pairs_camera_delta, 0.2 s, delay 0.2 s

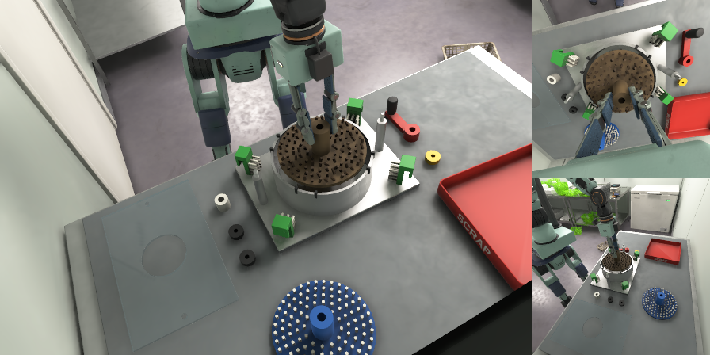R 96 -92 759, 21 68 70, 88 -44 16, 35. Base. Camera 1578, -14 -59 -80

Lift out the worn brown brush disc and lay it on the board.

position x=-8 y=-35 z=-50 rotation rx=+0.0 ry=+0.1 rz=+0.0 grip=-13 | base forward=+0 left=+0 turn_left=+0.0
